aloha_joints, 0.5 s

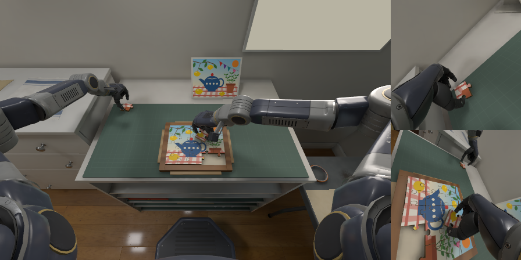R joints 36 88 -110 100 72 -34 18, 473 -28 67, 2 1 -100, 57 82 2, 27, tips 15 16 125, 15 74 126, 7 43 69, -10 41 61, -21 40 55. L joints 44 85 -111 49 107 -33 -10, 682 356 49, 2 -1 -100, -99 16 -3, 32, tips 15 -14 125, 15 -79 125, 6 -43 74, -10 -40 66, -22 -39 59. Torso joints 613. Base. Head 0 54. Camera 108 0 604, 59 0 -81, 0 -100 0
[0.766, 1.485, -1.932, 0.850, 1.864, -0.575, -0.168, 0.33, 0.015, -0.014, 0.125, 0.015, -0.079, 0.125, 0.006, -0.043, 0.074, -0.010, -0.040, 0.066, -0.022, -0.039, 0.059, 0.620, 1.539, -1.917, 1.742, 1.260, -0.588, 0.316, 0.28, 0.015, 0.016, 0.125, 0.015, 0.074, 0.126, 0.007, 0.043, 0.069, -0.010, 0.041, 0.061, -0.021, 0.040, 0.055, 0.613, 0.000, 0.000, 0.000, -0.002, 0.943]

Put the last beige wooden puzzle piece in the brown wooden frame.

[0.763, 1.480, -1.932, 0.845, 1.864, -0.573, -0.172, 0.33, 0.015, -0.014, 0.124, 0.015, -0.078, 0.125, 0.006, -0.043, 0.074, -0.010, -0.040, 0.066, -0.021, -0.039, 0.059, 0.767, 1.468, -1.927, 1.834, 1.749, -0.659, -0.600, 0.13, 0.016, 0.022, 0.124, 0.016, 0.069, 0.125, 0.007, 0.043, 0.069, -0.010, 0.041, 0.061, -0.021, 0.040, 0.055, 0.614, 0.000, 0.000, 0.000, -0.002, 0.942]
